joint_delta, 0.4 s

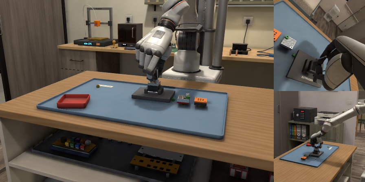R joints -7 10 111 -41 31 24, 664 24 68, -1 -17 -99, 100 -7 1, 0, tips 24 52 154, 26 80 156, 9 64 90, -14 60 80, -31 59 72. Torso joints 372. Base. Camera 1500 342 312, -87 -40 -30, -42 91 1

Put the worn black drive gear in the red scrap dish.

R497495493490520516501t502516492i503484491m500500499r500500500l501500500 B500500500
